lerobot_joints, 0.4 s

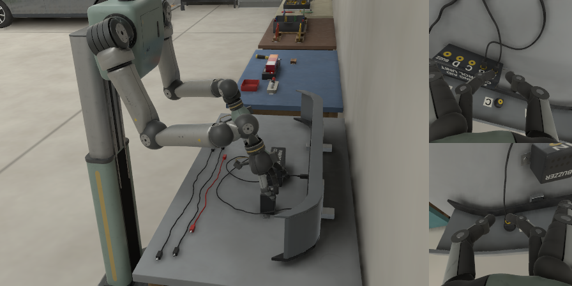R joints 20 5 21 88 -41 -86 -61, 632 -368 145, 38 -6 -92, 16 99 0, 18, tips 0 -18 144, 23 97 134, 0 17 146, -23 94 136. L joints 1 11 -25 112 -24 -85 -22, 493 84 113, 41 -5 -91, -25 96 -17, 17, tips 0 18 144, 23 -103 129, 0 -17 146, -23 -103 129. Torso joints 939. Base. Camera 754 -1607 896, -22 88 -42, 97 22 -4
{"right_j1.pos": 19.9, "right_j2.pos": 5.5, "right_j3.pos": 20.5, "right_j4.pos": 88.3, "right_j5.pos": -41.1, "right_j6.pos": -85.7, "right_j7.pos": -60.6, "right_grip.pos": 14, "right_thumb_x.pos": 0.0, "right_thumb_y.pos": -18.3, "right_thumb_z.pos": 144.1, "right_index_x.pos": 23.0, "right_index_y.pos": 96.6, "right_index_z.pos": 134.5, "right_middle_x.pos": 0.0, "right_middle_y.pos": 17.2, "right_middle_z.pos": 145.9, "right_ring_x.pos": -23.0, "right_ring_y.pos": 93.9, "right_ring_z.pos": 136.2, "left_j1.pos": 1.1, "left_j2.pos": 10.6, "left_j3.pos": -25.2, "left_j4.pos": 112.2, "left_j5.pos": -23.7, "left_j6.pos": -85.1, "left_j7.pos": -22.2, "left_grip.pos": 14, "left_thumb_x.pos": 0.0, "left_thumb_y.pos": 17.8, "left_thumb_z.pos": 144.5, "left_index_x.pos": 23.0, "left_index_y.pos": -103.1, "left_index_z.pos": 128.7, "left_middle_x.pos": 0.0, "left_middle_y.pos": -17.0, "left_middle_z.pos": 146.4, "left_ring_x.pos": -23.0, "left_ring_y.pos": -103.1, "left_ring_z.pos": 128.7, "t1.pos": 938.5, "forward.pos": 0.0, "left.pos": 0.0, "turn_left.pos": 0.0}

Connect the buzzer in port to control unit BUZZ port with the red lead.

{"right_j1.pos": 6.0, "right_j2.pos": 5.6, "right_j3.pos": 17.3, "right_j4.pos": 105.4, "right_j5.pos": -31.8, "right_j6.pos": -91.8, "right_j7.pos": -44.1, "right_grip.pos": 16, "right_thumb_x.pos": 0.0, "right_thumb_y.pos": -19.2, "right_thumb_z.pos": 144.4, "right_index_x.pos": 23.0, "right_index_y.pos": 102.6, "right_index_z.pos": 129.8, "right_middle_x.pos": 0.0, "right_middle_y.pos": 18.8, "right_middle_z.pos": 147.0, "right_ring_x.pos": -23.0, "right_ring_y.pos": 101.9, "right_ring_z.pos": 129.2, "left_j1.pos": 1.1, "left_j2.pos": 11.4, "left_j3.pos": -31.6, "left_j4.pos": 116.1, "left_j5.pos": -13.3, "left_j6.pos": -100.0, "left_j7.pos": -5.1, "left_grip.pos": 16, "left_thumb_x.pos": 0.0, "left_thumb_y.pos": 19.5, "left_thumb_z.pos": 145.2, "left_index_x.pos": 23.0, "left_index_y.pos": -103.0, "left_index_z.pos": 128.8, "left_middle_x.pos": 0.0, "left_middle_y.pos": -18.4, "left_middle_z.pos": 146.8, "left_ring_x.pos": -23.0, "left_ring_y.pos": -103.0, "left_ring_z.pos": 128.8, "t1.pos": 938.6, "forward.pos": 0.0, "left.pos": 0.0, "turn_left.pos": 0.0}
